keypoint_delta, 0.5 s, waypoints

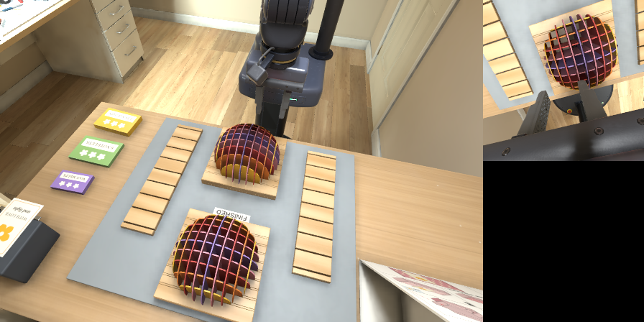R 72 384 434, -1 100 0, -97 -1 24, 41. Base. Camera 1441, 2 80 60, 100 -2 0

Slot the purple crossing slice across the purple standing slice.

R548476500562501486441501517 B500500500
